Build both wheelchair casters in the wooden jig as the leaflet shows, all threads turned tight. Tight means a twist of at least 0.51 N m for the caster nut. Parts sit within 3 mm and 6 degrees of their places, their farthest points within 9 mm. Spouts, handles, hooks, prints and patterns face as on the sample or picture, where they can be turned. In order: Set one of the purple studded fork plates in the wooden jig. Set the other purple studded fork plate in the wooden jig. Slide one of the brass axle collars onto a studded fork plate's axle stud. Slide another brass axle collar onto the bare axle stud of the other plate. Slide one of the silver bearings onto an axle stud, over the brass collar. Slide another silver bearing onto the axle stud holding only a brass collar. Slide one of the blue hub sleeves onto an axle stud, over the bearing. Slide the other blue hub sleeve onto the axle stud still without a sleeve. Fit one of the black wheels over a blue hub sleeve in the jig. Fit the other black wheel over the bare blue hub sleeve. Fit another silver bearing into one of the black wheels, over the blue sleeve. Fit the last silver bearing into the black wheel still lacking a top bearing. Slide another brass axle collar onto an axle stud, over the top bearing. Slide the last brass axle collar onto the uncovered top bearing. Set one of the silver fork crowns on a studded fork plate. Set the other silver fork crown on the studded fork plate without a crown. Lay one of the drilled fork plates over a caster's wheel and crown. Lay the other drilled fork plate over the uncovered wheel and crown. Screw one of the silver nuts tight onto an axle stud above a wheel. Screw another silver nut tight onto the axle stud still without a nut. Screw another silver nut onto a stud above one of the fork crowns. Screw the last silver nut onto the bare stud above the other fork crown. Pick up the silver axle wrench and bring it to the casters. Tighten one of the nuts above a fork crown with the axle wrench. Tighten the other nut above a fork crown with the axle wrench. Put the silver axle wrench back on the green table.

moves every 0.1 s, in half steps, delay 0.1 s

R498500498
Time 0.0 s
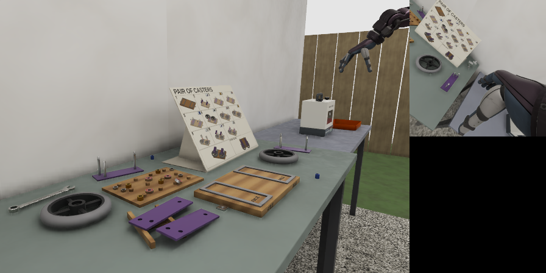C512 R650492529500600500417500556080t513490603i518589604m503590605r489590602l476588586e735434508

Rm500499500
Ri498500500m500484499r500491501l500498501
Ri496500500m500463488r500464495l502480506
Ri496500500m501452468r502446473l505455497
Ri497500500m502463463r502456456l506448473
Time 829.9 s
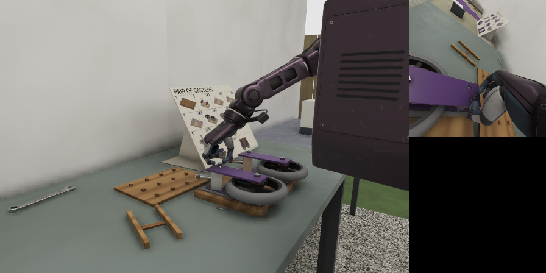C512 R513557425501600501412501453010t514523590i514556591m506536562r491534555l482532550e591484449

R499500494500414500500
R499500494500400500500e439540495
R499500494498390500500e421516491
R499500494500386500500e406496482
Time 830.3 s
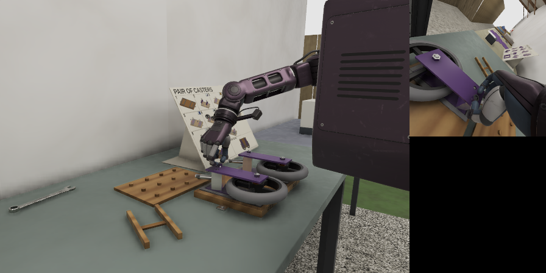C512 R513557425500600501453501412010t514523590i514556591m506536562r491534555l482532550e585494449

R501500494500384500500
R501500494502390500500
R502500496502430500500e419430465
R500496500502472500500
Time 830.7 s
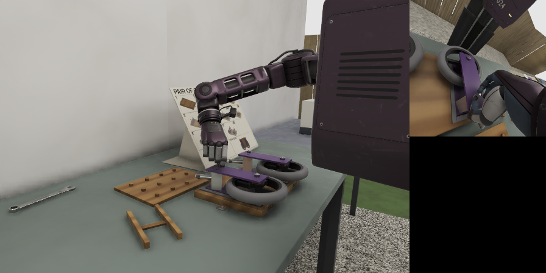C512 R513557424500600499530499405010t514523590i514556591m506536562r491534555l482532550e565492444

hold
hold
hold
hold
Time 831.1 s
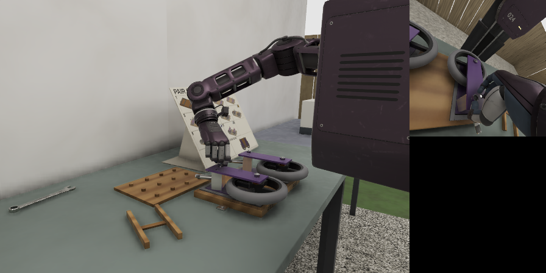C512 R514557424500600500542500409010t514523590i514556591m506536562r491534555l482532550e560486442

R502498496502500500500t500505500i500495500
R504498496
R504500496i501495500
Rt500498500i501495500
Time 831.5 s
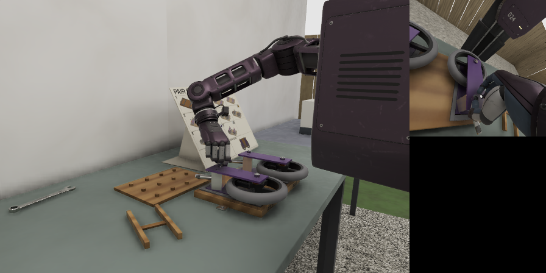C512 R514557424500600500542500409006t514526590i515553591m506536562r491534555l482532550e561486442

Ri500495500
Ri500495500
Rt500499500i500495500
R500500498500508500500i500497500
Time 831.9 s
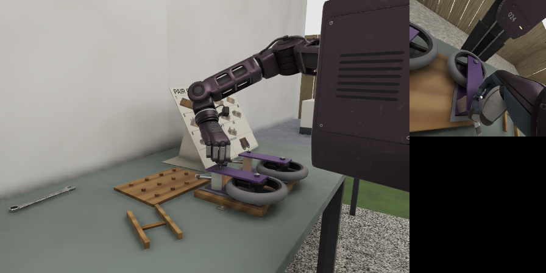C512 R514557424500600500542500409005t514524590i515547592m506536562r491534555l482532550e561486442

R498500500500546500500t500503499i500498498
R498500500502588500500t501506498i501496497m500500498r500500498l500501499
R498500502502610500500t501507498i501494496m500500497l501500498e593510532
R500500502500616500500r500500498
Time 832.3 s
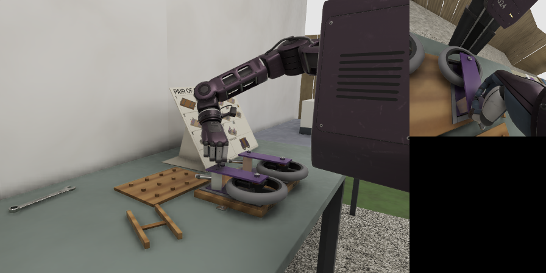C512 R514557424500600501513501401004t514525590i515547592m506536562r491534555l482533550e567486445

R500500500500616502500m500500497r500500498l501500498e594500520
R500500500500610502500m500500497r500500498l500500498
R502500500498594502500r500500498l500500498e550468502
R502500500500578502500m500500497r500500498l500500498e530466497
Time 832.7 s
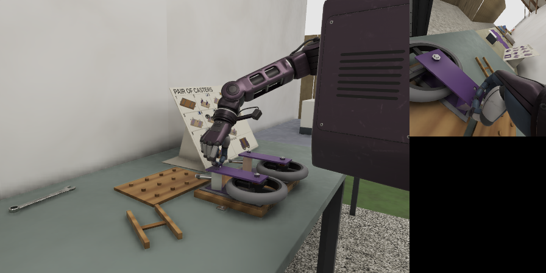C512 R513557425501600502438502422003t514526590i515547592m506537558r492534552l483533547e585485449

R502500500500564502500e516464495
R502500498500556502500t501504498m500500497r500500498l500501498e501460492
R504500498500550500500e499474494
R504500496498546500500e520512504
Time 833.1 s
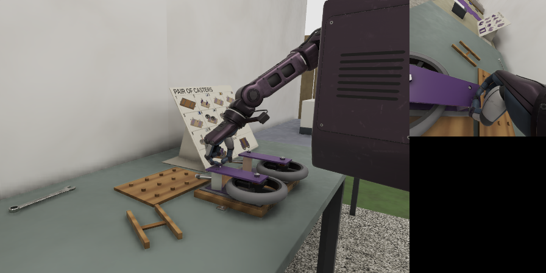C512 R513557425500600501408501460003t514526590i515548592m506537555r492534550l482533545e588477447

R504502496498550500500i502492495m500501499r500501498l500501499
R504502498500558500500
R504500498502568500500
R504500498502578502500
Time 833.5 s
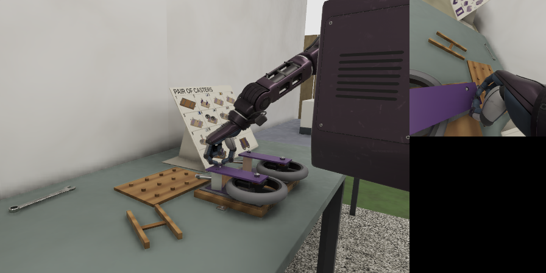C512 R514557425501600500400501501003t514527589i516548592m506537553r492535548l482534543e593486449

R504500498502594502500e466540501
R504500496500608502500e427512494
R503500494500616500500e394476485
R503500494502612500500e368430466
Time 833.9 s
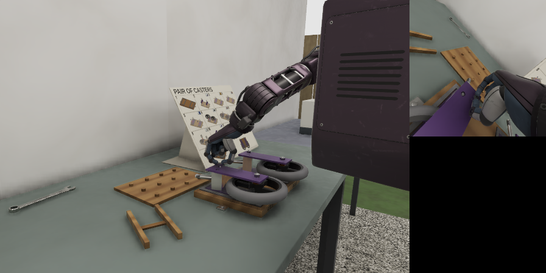C512 R514557426501600500417501556003t515527589i516548592m506538553r492535548l482534543e586490449

R504500496504576500500e398430465
R504500496504532500500
Rt501503500r500501499l500501499
R504500498
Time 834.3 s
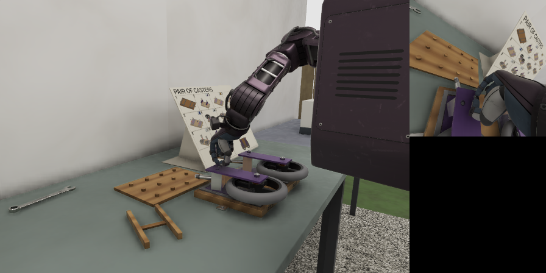C512 R514557425500600501458500591003t515527589i516548592m506538553r492535548l482534543e568480444

hold
R502500496t500502499i500495497
R502498496t500500499i500499500l500499501e493488495
Rt500498500i500502500r500499501e491484493
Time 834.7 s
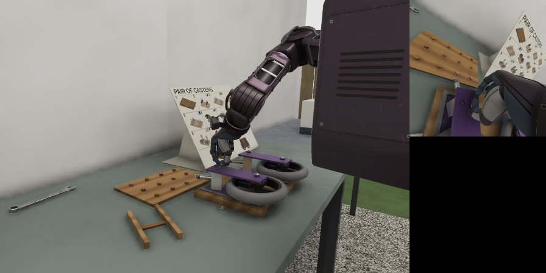C512 R515557426500600501458500591003t515527590i516548592m506538553r492536547l481535542e568479444

Rt499496500i500505500
R500498496500480500500t499495500i499509499m500500502l500500501e510484499
R498500498500436500500t500498500m500500505r500499503
R496500498500400500500t500500501i499504500m500498506l501499504e595514530
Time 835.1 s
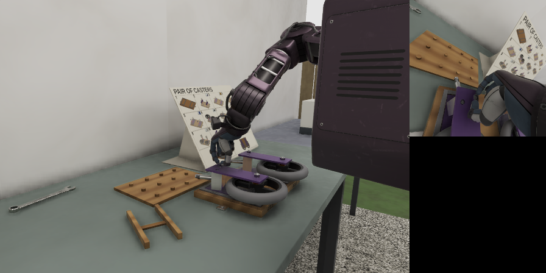C512 R515557425500600500449500586011t515522589i516554592m506537554r492535548l481534544e570476444

R498500498500386500500m500499506r500499506l501499503e617538534
R498500500500392500500i499499500m499500505e598534521
R496498498500402500500l500500501e569516510
R496498496500416500500r500500502l500500501e538502503
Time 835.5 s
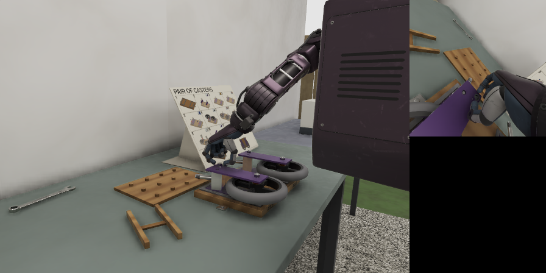C512 R514557425501600501406501535011t515523590i515556592m506536560r492533553l482533547e586480448

R496498496498430500500m500500501e514490499
R498498498498440500500l500500501e498482496
R496498498500446502500l500499503e490488497
R496500498502450502500r500500501e498512502
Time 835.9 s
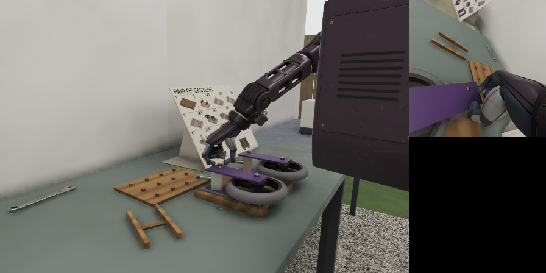C512 R514557425501600500401501483010t515523590i514556592m505537562r492533555l482533548e590479448

R498500498502450500500
R502500496500446498500
R501500494498438500500
R499500494498424500500
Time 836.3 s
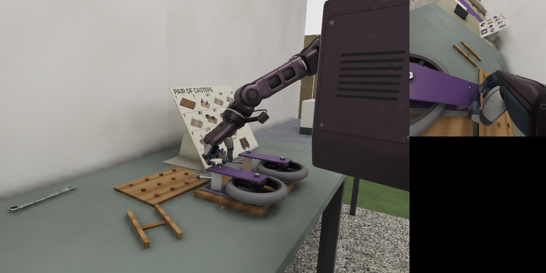C512 R513557425501600501417501445010t515523590i514556592m505536562r492533556l482532550e590487449

R499500494500408500500
R497500494500394500500e433532494
R499500494500388500500e415510488
R499500494500384500500e402494479
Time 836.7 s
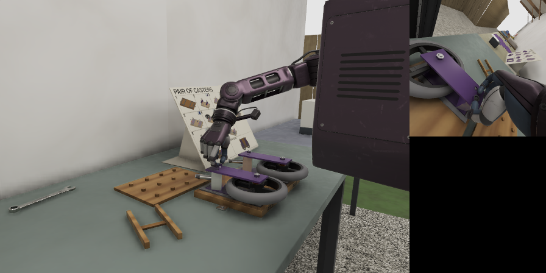C512 R513557424500600500469500405010t515523590i514556592m505536562r492533556l482532550e578494448

R501500494500384500500
R502500496502404498500
R502500498502448498500e439444471
hold
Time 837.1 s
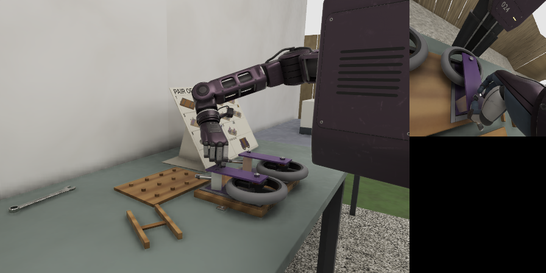C512 R513557423500600499535499406010t515523590i514556592m505537562r492533556l482532550e563491444

R502500500502498500500
hold
Rt500504500i501495500
R502498498t500505500
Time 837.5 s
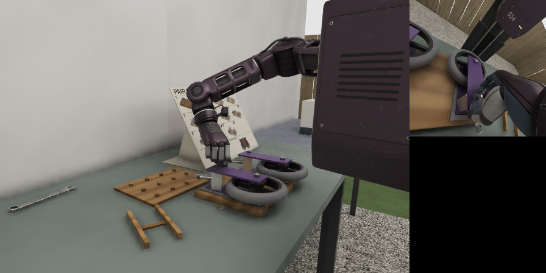C512 R514557424500600500542500409010t515523590i514556592m505537562r492533556l482532550e560486442

R506496497t500504500i501495500
R506498497i500495500
Rt500497500i500495500
Ri500495500
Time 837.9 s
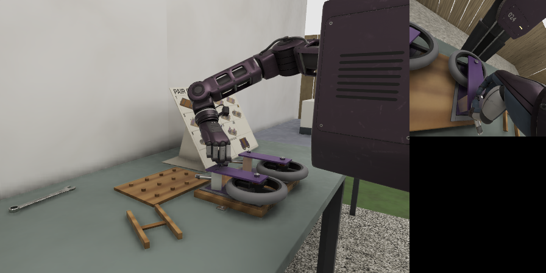C512 R514557424500600501542500409004t514526591i515550592m505537562r492533556l482532550e561486442

Ri500495500
Rt500502499i500498498r500500499l501500499
R498500498500506500500t501505498i501496497m500500498r500500498l501501498
R498500500500542502500t501507497i501496496m500500497r500500497e529498513
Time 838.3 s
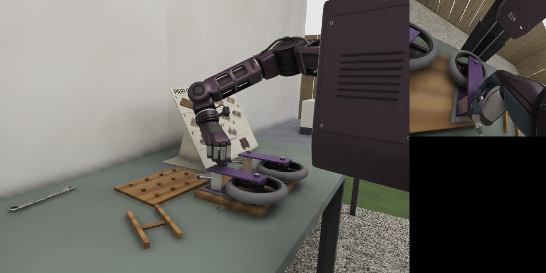C512 R514557424500600501542500409005t514524590i515547592m505537562r492533556l482532550e561486442

R498500500500584502500t501507498i502493497l501500498
R498500500500610502500i501493496m500500497r500500497l500500498e591510532
R498500502500616500500i501492496m500500497l500500498
R500502502500614500500r500500498l500500498e590494518
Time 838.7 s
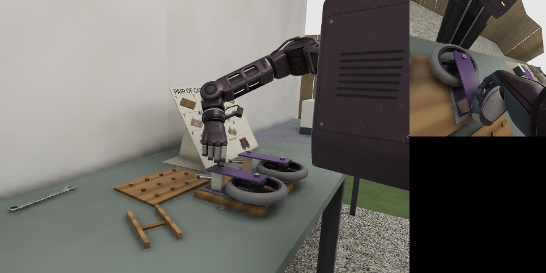C512 R514557424500600501494501400003t515526590i516547592m505537559r492533553l483533548e572486446

R500502502500608502500m500500497r500500498l500500498
R500500502500594502500e556472503
R500502502500580502500m500500498r500500498l500501498e530468497
R500502502500566500500m500500498r500501498e514462495
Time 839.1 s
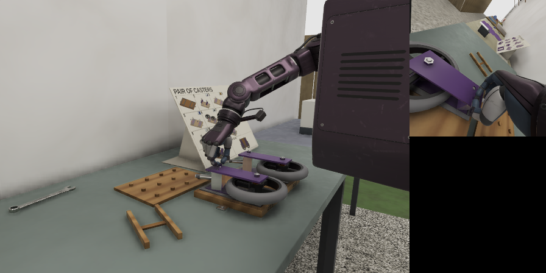C512 R514557425500600502427501431003t515527590i515548592m505537556r492533550l482533545e587482448

R502502502500556500500e497452490
R502502500498548500500e493460491
R504502498498544500500m500501499r499501499l500501499e512500501
R504502498500546500500e535548513
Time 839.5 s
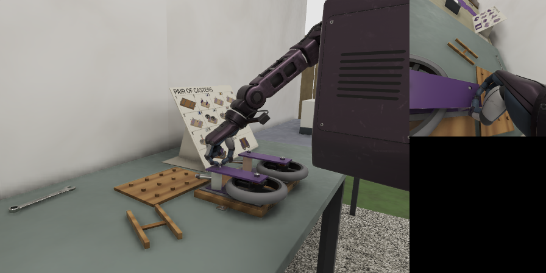C512 R514557425500600501406501467003t515527590i515548592m505537554r492534548l482534544e587474447

R504502502500552500500
R504502502502564500500
R504502502502576502500
R504502502502592502500t500505498r500501499
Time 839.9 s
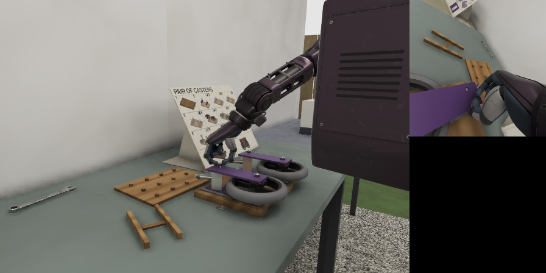C512 R514557425501600500400501503003t515527590i515548592m505538553r491535548l482535543e593484449

R504502502500606502500e446530499
R504502500500614500500e407496490
R504502496500616500500e373438473
R506500497502588500500e384420462
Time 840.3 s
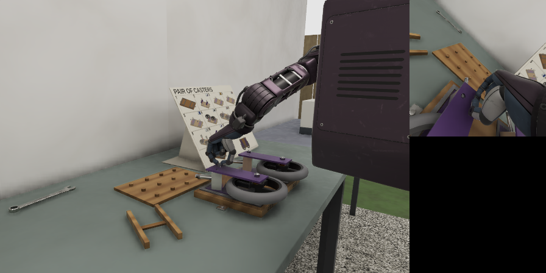C512 R514557425500600499426501567003t516527590i515548592m505538553r491536547l482535543e583490449

R504500500504544500500
R504500500
R504500500502502500500
hold
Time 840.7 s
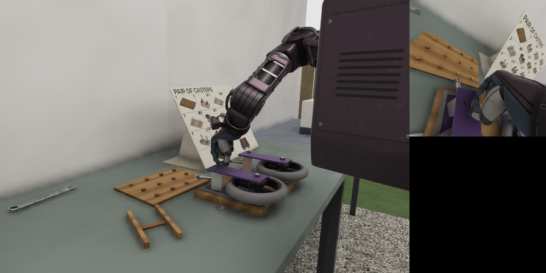C512 R515557426500600500458500591003t516527590i515548592m505538553r491536547l482535543e568480444

hold
R504500498t498504499i501494497e496490496
Rt499501499i500498499e491484493
R504498498t500499500i500501500
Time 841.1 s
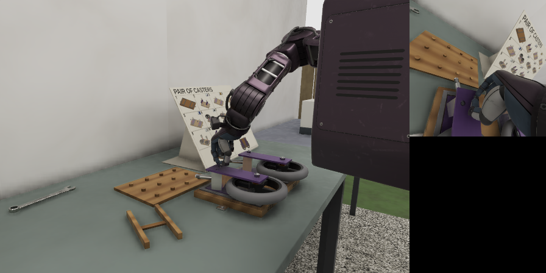C512 R515557426500600500458499591003t516527590i515548592m505538553r491536547l482535543e567478443

R502498498500492500500t500496500i499504500
R500500498500454500500t500494501i499507500e533484507
R498500498500412498500t500497500i499509499m500499504r500498502l500500502e576498521
R498498496500390498500t499499500i499505499m500500505r500499505l500498504e609528530
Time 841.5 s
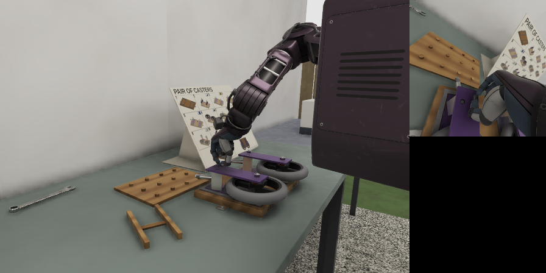C512 R515557426500600500447500585008t515524590i515552592m505538553r491536547l482535543e570477444

R498500498500388500500m500500505r500499504l500499503e611544526
R496500500500398502500i500499500m500500505l501498504e586530514
R496498498500410502500m500499504r500501503l501499503e549504504
R496498496500424500500m500499503e516486499
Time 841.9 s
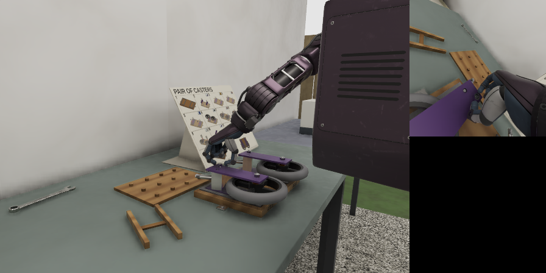C512 R515557426501600500403501525011t515523590i514557592m505537559r492534551l482534547e589482448

R496498496500436500500m500500502r500500503e498478496
R496500496500444502500l500500501e488480495
R496498498500450502500e498500500
R498498498500452500500r500500501
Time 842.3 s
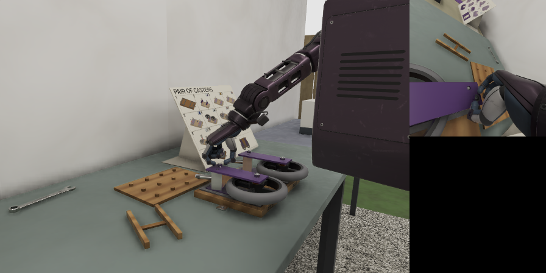C512 R514557425501600501403501477011t515523590i514556592m505536562r492534554l482533549e590479448

R500500496500448500500
R500500496500440500500
R499500494500432500500
R499500494500416500500
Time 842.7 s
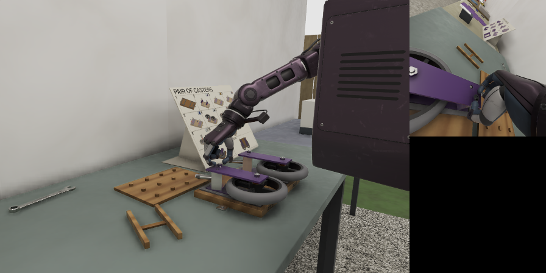C512 R514557425500600501418501443011t515523590i514556592m505537562r492534555l482533550e591486449

R499500494500400500500e444540497
R499500494500390500500e421518491
R499500494500384500500e406504482
R499500494502382498500
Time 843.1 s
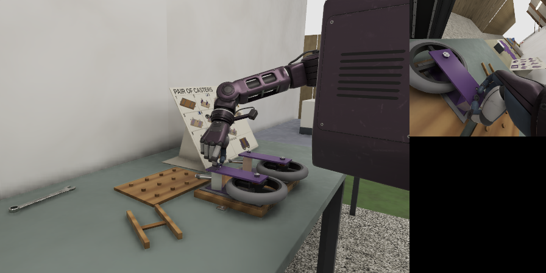C512 R514557425500600500471500404011t515523590i514556592m505537562r492534555l482533550e580494448

R501500494502392498500
R502500498502428500500e423434467
hold
R502498500
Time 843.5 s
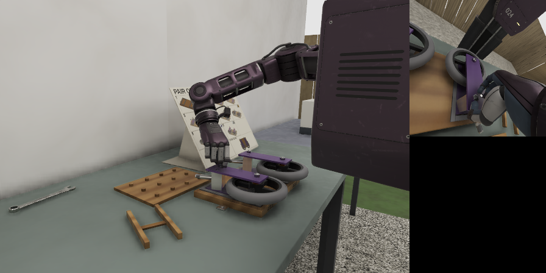C512 R514557424500600500540500408011t515523590i514556592m505537562r492534555l482533550e562488443

hold
hold
R502498496500500498500t500505500i501495500
hold
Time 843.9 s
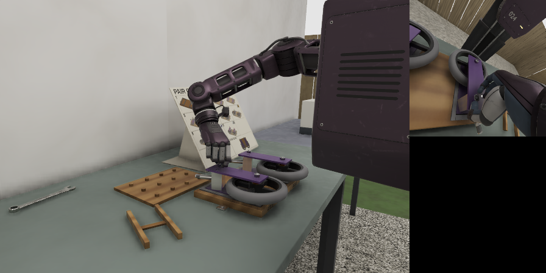C512 R514557424500600500542501409011t515523590i514556592m505537562r492534555l482533550e561486442

R502498498i501495500
R502500498t500498500i500495500
Rt500497500i500495500
Ri500495500
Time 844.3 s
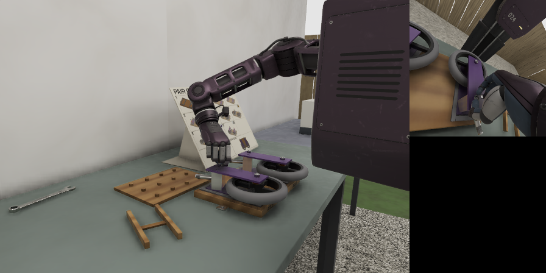C512 R514557424500600500542500409005t514526590i515550592m505537562r492534555l482533550e561486442

Ri501495500
R500500498500508500500t500501500i500499499
R498500500502546500500t501504499i501497498m500500499r500500499l500500499e529492511
R498500500502588500500t501507498i501495496m500500497r500500498l501500498
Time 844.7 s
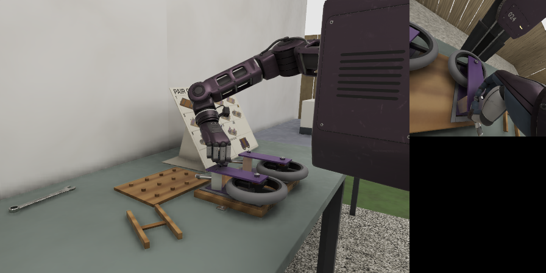C512 R514557424500600500540500408005t514524591i516546592m505537562r492534555l482533550e561486442

R498500502500612500500i501494496e595514534
R498500502500616502500t500506498i501492496m500500497r500500498l501500498
R500500502500614502500m500500497r500500498l501500498e596502519
R500500502500608502500r500500498
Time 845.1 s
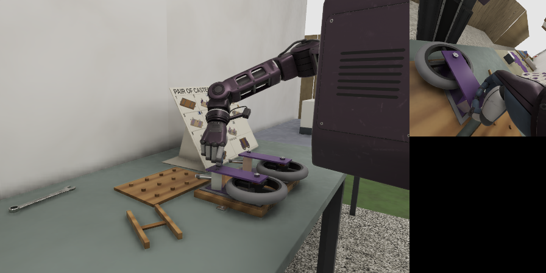C512 R514557424501600501472501404003t515526590i515548592m505537559r492534553l483533548e577487448

R500500502500592500500m500500497r500500498l500500498
R500500504500580500500e526456496
R500500504500566502500t501505498m500500498r500500498l500500498e511456493
R502500502500556502500m500500498r500500498e495450488
